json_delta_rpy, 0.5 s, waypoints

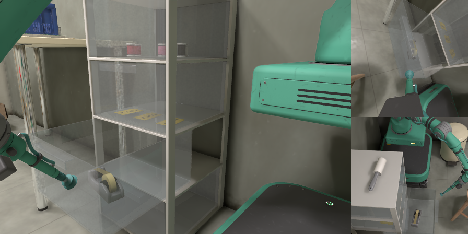R 501 372 402, 25 -64 -73, -6 -76 64, 40. Camera 7 581 684, 64 -72 -26, -75 -67 1

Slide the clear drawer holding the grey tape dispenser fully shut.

{"arm": {"position": {"x": 8.6, "y": 0.7, "z": -11.2}, "rotation": {"roll": 0.0, "pitch": -0.5, "yaw": 0.0}}}
